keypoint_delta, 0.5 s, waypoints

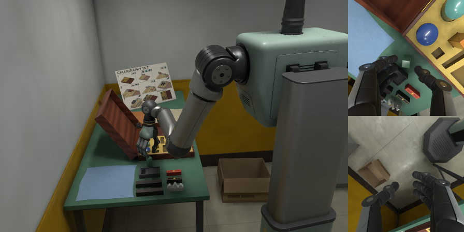R 506 701 1380, 0 100 0, -46 0 -89, 30, tips 0 -25 145, 23 23 147, 0 23 146, -23 23 146. L -155 778 1248, -8 99 -8, 73 11 67, 37, tips 0 28 145, 23 -27 146, 0 -27 147, -23 -26 147. Base. Camera 858, -2 42 91, 100 4 0

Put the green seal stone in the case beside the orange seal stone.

R500500500498500495502500503t500500500i500500499m500500500r500499499 L501532497504499504495499500t500500500i500500501m500500500r500500500 B500500500
